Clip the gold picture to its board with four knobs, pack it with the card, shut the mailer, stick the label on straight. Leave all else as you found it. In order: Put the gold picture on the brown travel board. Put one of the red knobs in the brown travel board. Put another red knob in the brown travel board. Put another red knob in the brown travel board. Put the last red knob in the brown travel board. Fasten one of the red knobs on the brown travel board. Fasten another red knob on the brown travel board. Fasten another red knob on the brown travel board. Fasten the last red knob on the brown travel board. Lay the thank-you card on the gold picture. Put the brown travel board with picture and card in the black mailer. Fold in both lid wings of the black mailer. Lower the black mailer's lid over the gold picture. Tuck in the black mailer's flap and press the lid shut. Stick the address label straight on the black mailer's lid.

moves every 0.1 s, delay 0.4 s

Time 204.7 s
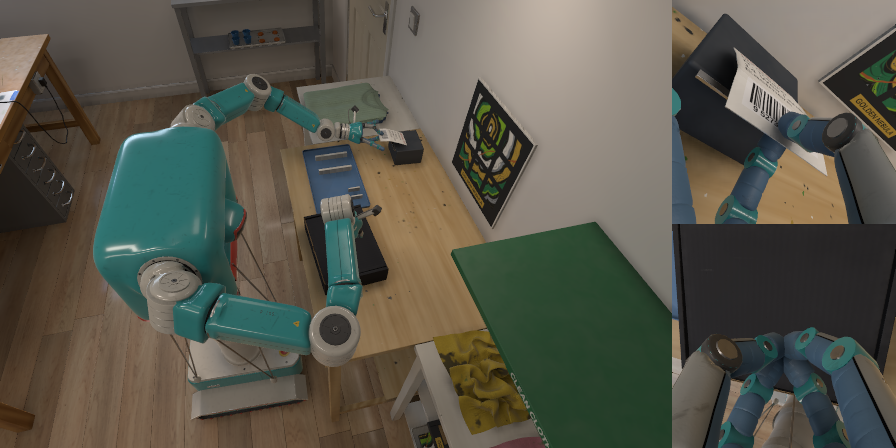C551 R506716413518590540456543421001t500493623i507500623m500507623r492500623e493674321 L537736549599515506515401502000t500505622i585500618m500496622r415500618e424688544

Ri499500500m500499500
Rt500502497i497500497m500497497r505500496
hold
Ri497500497
B499500500
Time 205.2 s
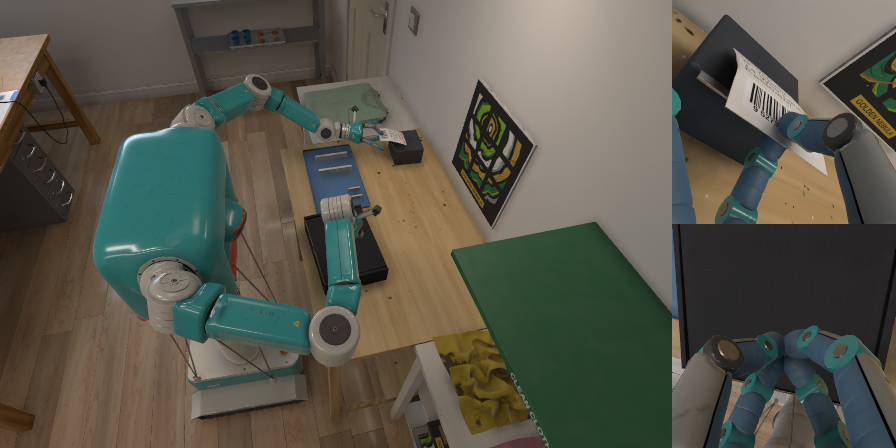C551 R506716413518590540456543421003t500493624i509500624m500509624r492500624e493674321 L537736549599515506515401502000t500505622i585500618m500496622r415500618e425688544

B491500500
B477500500
L495496500500500499500 B463500500
L495495500 B453500500
B449500500
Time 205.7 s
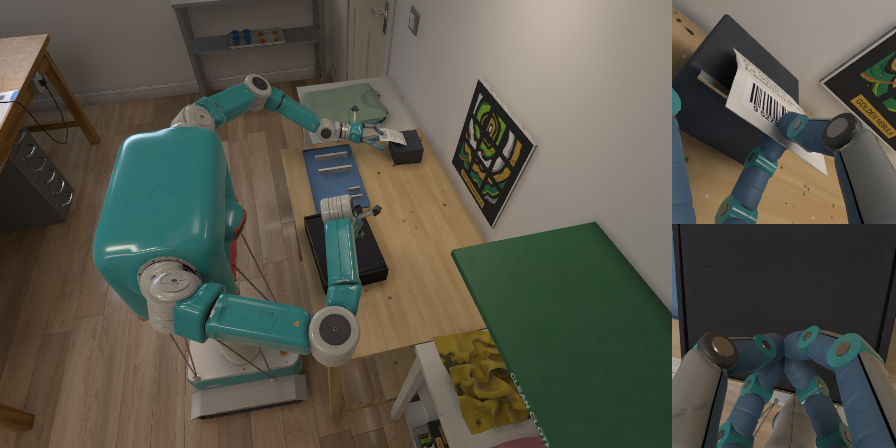C551 R505716413518590540456543421003t500492622i508500622m500508622r493500622e493674321 L537736549599515506515401502000t500505622i585500618m500496622r415500618e424688544

B450500500
B456500500
B468500500
B483500500
